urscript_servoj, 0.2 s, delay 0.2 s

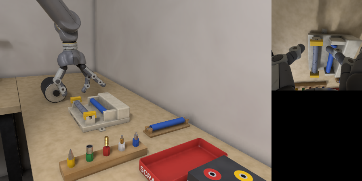R joints 0 43 -21 97 6 47 13, 623 -172 908, 4 -6 -100, 58 -81 7, 61, tips 0 -47 176, 30 124 158, 0 37 178, -30 122 159. Torso joints 800. Base. Camera -195 -474 1175, 95 4 -30, 6 -100 5
servoj([0.0034, 0.7507, -0.3649, 1.6986, 0.1065, 0.8128, 0.2294])
rq_move(152)
set_thumb([0.000, -0.047, 0.176])
set_index([0.030, 0.124, 0.158])
set_middle([0.000, 0.037, 0.178])
set_ring([-0.030, 0.122, 0.159])
set_torso([0.800])
set_base([0.000, 0.000, 0.0000])

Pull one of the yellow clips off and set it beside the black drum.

servoj([0.0111, 0.7808, -0.3537, 1.6926, 0.1237, 0.7845, 0.2331])
rq_move(162)
set_thumb([0.000, -0.040, 0.176])
set_index([0.030, 0.125, 0.156])
set_middle([0.000, 0.038, 0.178])
set_ring([-0.030, 0.125, 0.156])
set_base([0.000, 0.000, -0.0003])
